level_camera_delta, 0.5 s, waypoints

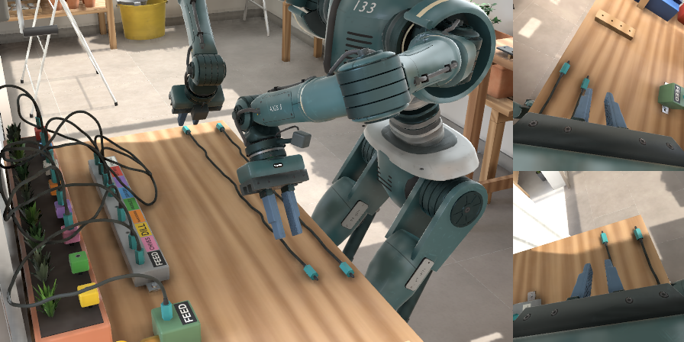R -157 614 1426, -28 77 57, 93 7 36, 24. L 52 609 948, 25 77 -58, -84 -12 -52, 24. Base. Camera 688, 0 46 89, 100 0 0

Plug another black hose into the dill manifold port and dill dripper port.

R500525552513493499500 L523530518495513483500 B500500500
